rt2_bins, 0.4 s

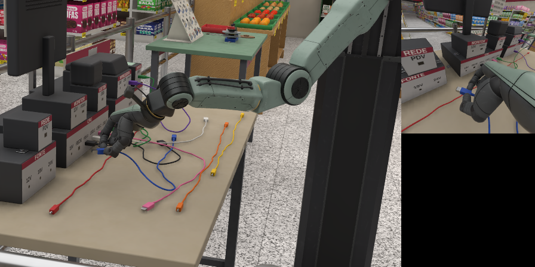R 483 -644 74, 28 -40 -87, -81 -59 1, 2, tips 25 40 128, 25 69 131, 8 54 75, -14 52 67. Base. Camera 1876 -179 574, -95 -15 -28, -18 98 7

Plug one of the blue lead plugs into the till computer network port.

0 90 133 136 128 127 99 255 128 128 128 128 128 128 128 128 128 128 128 128 128 128 128
